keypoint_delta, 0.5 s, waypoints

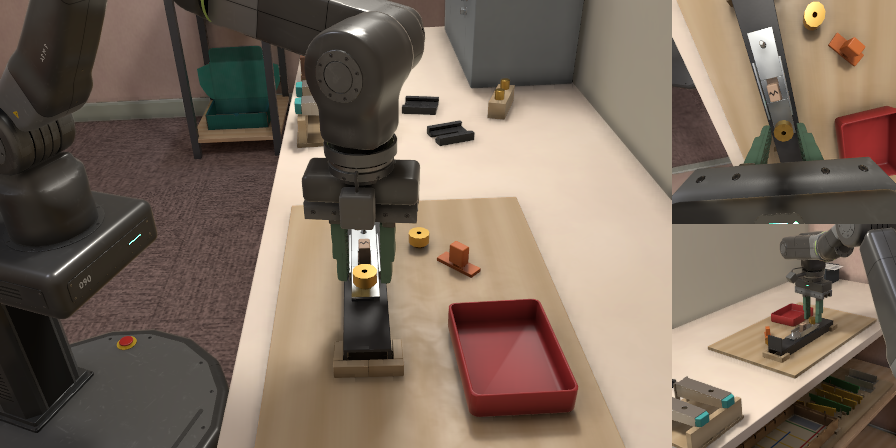R 7 407 554, -1 100 0, 99 1 -16, 35. Camera 482, -3 53 85, 100 6 0

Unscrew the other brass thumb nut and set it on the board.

R500500500537500543462499456
